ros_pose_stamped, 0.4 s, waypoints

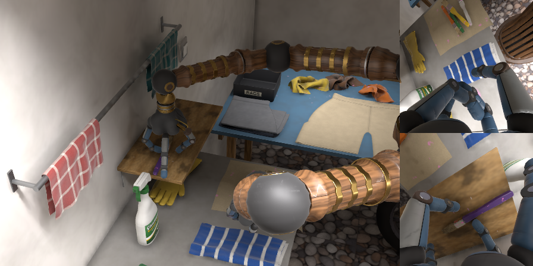R 831 -51 1128, 0 0 -100, 96 27 0, 47, tips 0 -33 164, 146 0 157, 0 33 164, -146 0 158. L 487 142 1099, 14 -45 -88, -95 -30 0, 38, tips 0 30 175, -27 0 110, 0 -27 179, 12 0 139. Base. Camera 279 1205 2206, 27 -76 -59, -95 -32 -1
right_pose: {position: {x: 0.8309, y: -0.0508, z: 1.1283}, orientation: {x: -0.605, y: -0.796, z: 0.000, w: 0.002}}
right_gripper: {position: 0.0470}
right_thumb: {thumb_x: 0.0000, thumb_y: -0.0332, thumb_z: 0.1643}
right_index: {index_x: 0.1457, index_y: 0.0000, index_z: 0.1573}
right_middle: {middle_x: 0.0000, middle_y: 0.0334, middle_z: 0.1642}
right_ring: {ring_x: -0.1455, ring_y: 0.0001, ring_z: 0.1576}
left_pose: {position: {x: 0.4872, y: 0.1416, z: 1.0989}, orientation: {x: 0.783, y: -0.572, z: 0.198, w: 0.145}}
left_gripper: {position: 0.0377}
left_thumb: {thumb_x: 0.0000, thumb_y: 0.0298, thumb_z: 0.1749}
left_index: {index_x: -0.0269, index_y: -0.0001, index_z: 0.1100}
left_middle: {middle_x: -0.0001, middle_y: -0.0275, middle_z: 0.1791}
left_ring: {ring_x: 0.0123, ring_y: 0.0002, ring_z: 0.1395}
base: {forward: 0.0000, left: 0.0000, turn_left: 0.000}

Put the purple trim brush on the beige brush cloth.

right_pose: {position: {x: 0.8388, y: -0.0481, z: 1.1279}, orientation: {x: -0.634, y: -0.773, z: -0.004, w: -0.002}}
right_gripper: {position: 0.0330}
right_thumb: {thumb_x: 0.0000, thumb_y: -0.0261, thumb_z: 0.1631}
right_index: {index_x: 0.1452, index_y: 0.0000, index_z: 0.1574}
right_middle: {middle_x: 0.0000, middle_y: 0.0259, middle_z: 0.1631}
right_ring: {ring_x: -0.1455, ring_y: 0.0001, ring_z: 0.1578}
left_pose: {position: {x: 0.4873, y: 0.1416, z: 1.0988}, orientation: {x: 0.783, y: -0.572, z: 0.197, w: 0.145}}
left_gripper: {position: 0.0378}
left_thumb: {thumb_x: 0.0000, thumb_y: 0.0302, thumb_z: 0.1751}
left_index: {index_x: -0.0262, index_y: -0.0002, index_z: 0.1143}
left_middle: {middle_x: -0.0001, middle_y: -0.0278, middle_z: 0.1792}
left_ring: {ring_x: 0.0178, ring_y: 0.0002, ring_z: 0.1289}
base: {forward: 0.0000, left: 0.0002, turn_left: 0.000}
